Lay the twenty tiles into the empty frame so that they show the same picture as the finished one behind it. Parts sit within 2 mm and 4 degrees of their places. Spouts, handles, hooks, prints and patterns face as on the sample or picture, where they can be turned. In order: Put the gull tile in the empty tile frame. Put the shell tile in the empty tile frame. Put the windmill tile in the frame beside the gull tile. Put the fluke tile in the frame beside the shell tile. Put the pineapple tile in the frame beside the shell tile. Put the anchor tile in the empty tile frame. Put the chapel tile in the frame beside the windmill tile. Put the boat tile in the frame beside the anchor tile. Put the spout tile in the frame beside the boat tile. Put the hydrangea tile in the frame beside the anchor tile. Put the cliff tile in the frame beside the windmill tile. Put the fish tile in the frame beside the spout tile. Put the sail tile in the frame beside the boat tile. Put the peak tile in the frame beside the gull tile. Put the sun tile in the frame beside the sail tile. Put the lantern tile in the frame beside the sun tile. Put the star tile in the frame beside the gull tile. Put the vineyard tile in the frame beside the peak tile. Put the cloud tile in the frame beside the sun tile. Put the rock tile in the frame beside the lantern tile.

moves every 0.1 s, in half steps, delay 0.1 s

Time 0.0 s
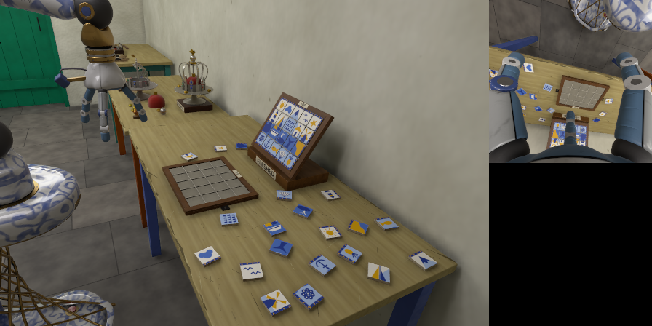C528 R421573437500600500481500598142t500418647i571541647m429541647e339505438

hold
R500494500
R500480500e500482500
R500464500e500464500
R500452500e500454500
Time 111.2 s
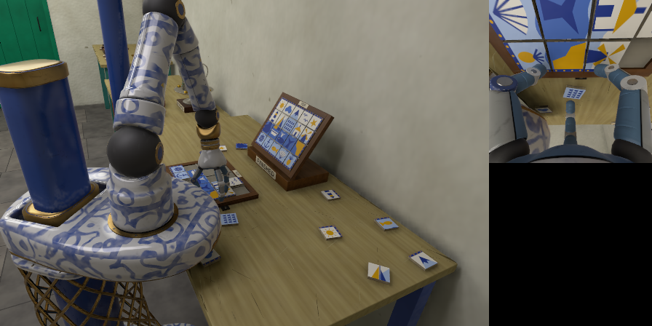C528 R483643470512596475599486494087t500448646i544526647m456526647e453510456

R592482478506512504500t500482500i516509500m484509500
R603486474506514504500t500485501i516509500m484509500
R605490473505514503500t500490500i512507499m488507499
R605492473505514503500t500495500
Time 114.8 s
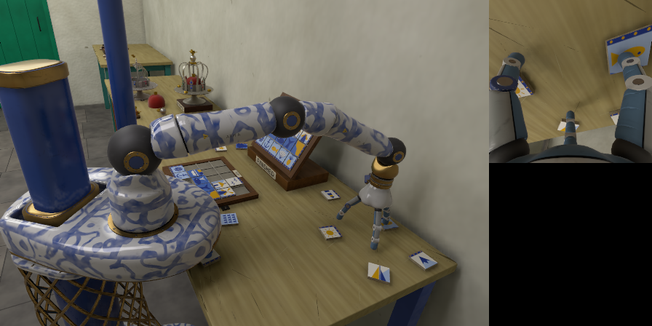C528 R598650442496600498583502444142t500418647i573542646m429541647e525562427

R463500483i498499502
R452500478i497499502
R447500476i496498502
R444498472
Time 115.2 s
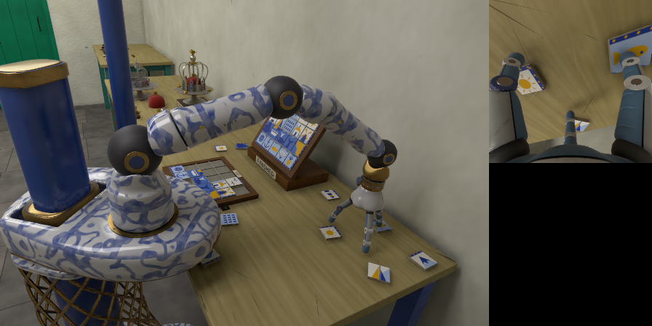C528 R591650439497600498583502444142t500418647i574543646m429541647e522550427

R446498472i495497502
R451500474
R459500480
R470500485
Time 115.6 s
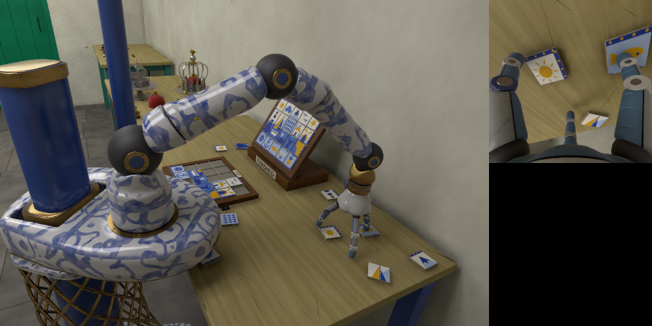C528 R580650433497600499583502444142t500418647i571541647m429541647e518539426

R480500490
hold
hold
R500502500
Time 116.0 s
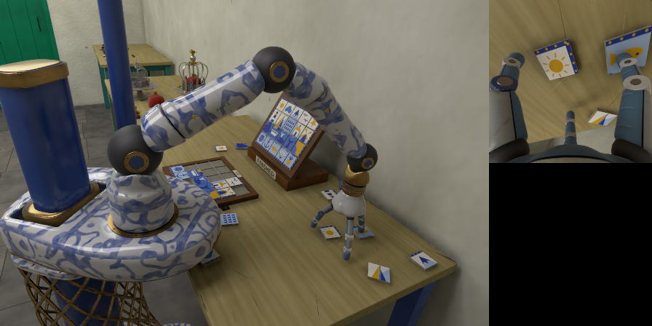C528 R576650431496600498583502444142t500418647i570541647m429541647e516535425

Ri499499501
R500498500t500503500i497498500m503499500
R503486501t500508500i493496500m507496500e497498509
R509472501498496501500t500512500i490494500m510494500
R523462507496488499500t500510499i491495499m509495499
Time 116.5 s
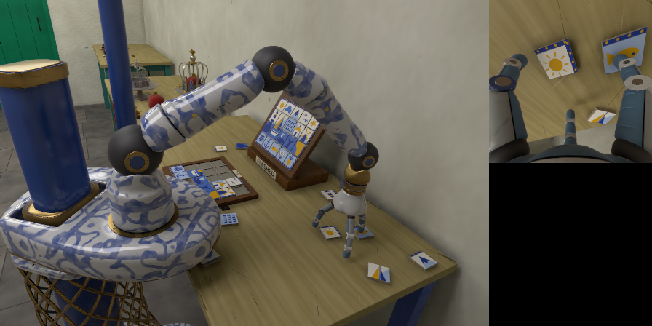C528 R576648431496600498583502444135t500424647i565538647m434538647e516535426

R539460510493482498500t500508499i491495499m509495499
R551468514491476497500t500506500i491495500m509495500
R558482516491472497500t500505500i490494500m510494500
R556494515492472496500t500506500i490494500m511494500
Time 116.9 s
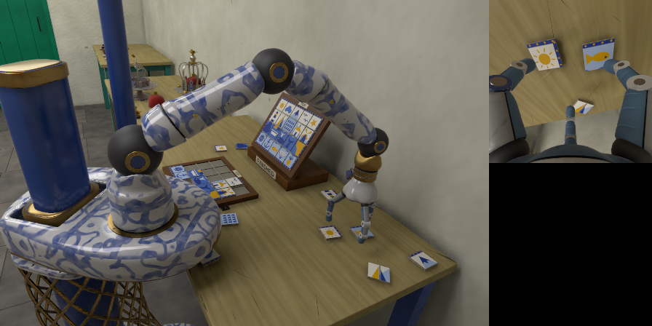C528 R585641433498600492590498457110t500435646i554531647m446531647e516536428

R551504512492476496500t500507500i490494500m510494500
R541510509494480496500t500508500i490494500m510494500
R530514507496486495500t500508500i496498500m504497500
R518512504497492497500t500508500i496498500m504497500
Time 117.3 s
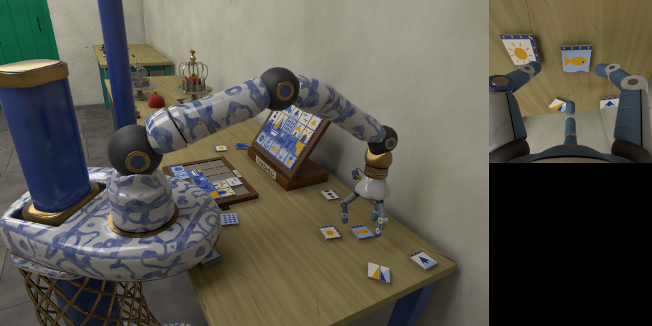C528 R595642435502599487596495473086t500444646i542524647m458524647e520546429

R507508502499496498500t500509500i497498500m503498500
Rt500509500
Rt500502500i494496499m506497499
R500500500t500501500i499499500m501500500
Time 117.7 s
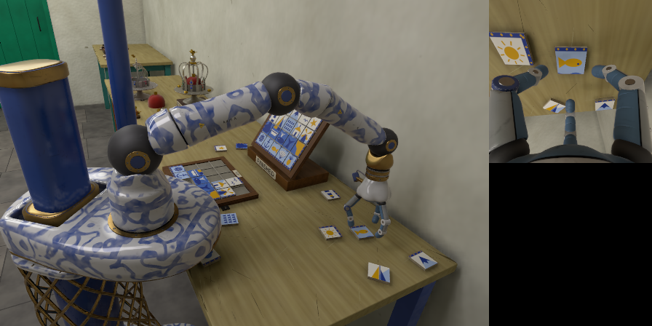C528 R597643436504599487597493476074t500454646i539522647m461522647e521549430

Rt500502500i498499500m503499500
Ri502501500m499501500
Rt500502500i501501500
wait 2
R502508493
R502516489
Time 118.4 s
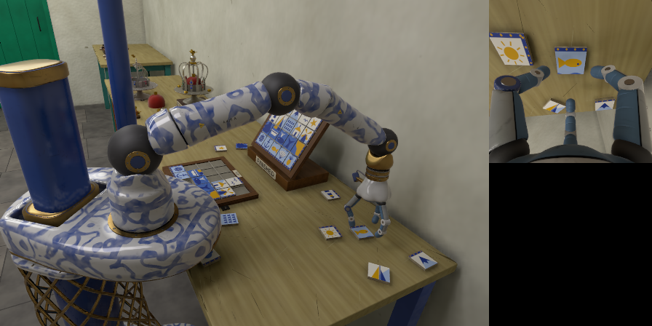C528 R597644436504599487597493476071t500456647i538522646m462522646e521549430

R503524484500502500500
R502528487
R502528489
R500522494t500503500i498499500m502499500
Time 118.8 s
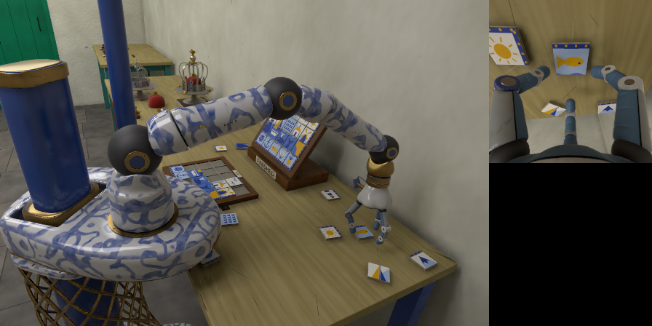C528 R597648433503599487597493475071t500456647i538522646m462522646e522552429

R499514498t500508500i493496500m507496500
R500508500t500512500i490494500m510494500
Rt500512500i490494500m510494500
Rt500501500i498499500m501499500
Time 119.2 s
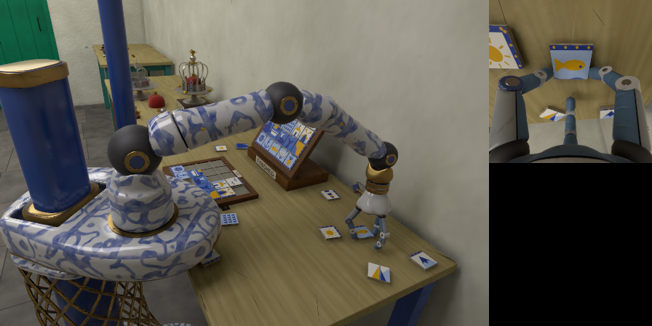C528 R597652432504599487597493475059t500463647i533519647m468519646e523554428

R499502498t500503498i494495498m502499499
Rt500506497i490492496m505497497
Rt500508497m507496497
Rt500511498i490491497m507496498
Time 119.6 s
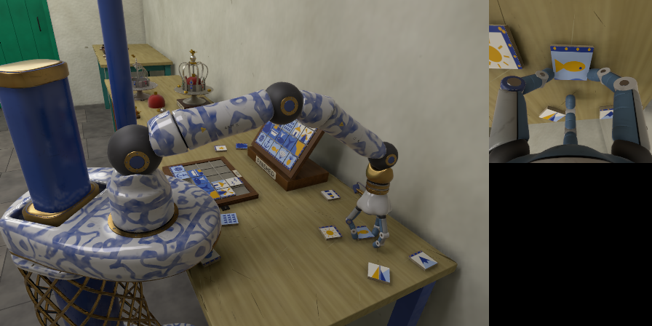C528 R597652432504599487597493475053t500464646i531520646m473516645e523554428

Ri491490497
Ri491489497e503500491
Rt500509498i491488497e506498479
Re507498472
